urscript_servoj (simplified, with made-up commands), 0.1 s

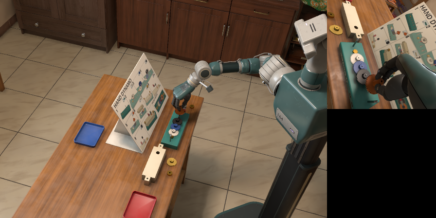R joints -48 39 43 113 66 -52 -22, 290 -475 125, 0 -4 -100, 100 6 0, 6, tips 15 37 124, 24 58 124, 6 57 125, -10 43 55, -22 42 51. Torso joints 804. Base. Camera 983 747 1481, -31 -64 -70, -92 39 6
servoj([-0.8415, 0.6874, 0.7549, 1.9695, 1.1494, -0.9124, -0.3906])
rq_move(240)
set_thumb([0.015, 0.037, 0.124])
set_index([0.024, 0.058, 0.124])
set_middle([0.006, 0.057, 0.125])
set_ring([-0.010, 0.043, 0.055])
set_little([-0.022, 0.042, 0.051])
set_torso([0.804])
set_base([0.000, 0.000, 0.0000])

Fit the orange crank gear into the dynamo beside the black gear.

servoj([-0.8345, 0.6850, 0.7404, 1.9590, 1.1434, -0.9021, -0.3956])
rq_move(255)
set_thumb([0.016, 0.045, 0.122])
set_index([0.023, 0.055, 0.124])
set_middle([0.006, 0.052, 0.123])
set_ring([-0.011, 0.043, 0.056])
set_little([-0.022, 0.042, 0.050])
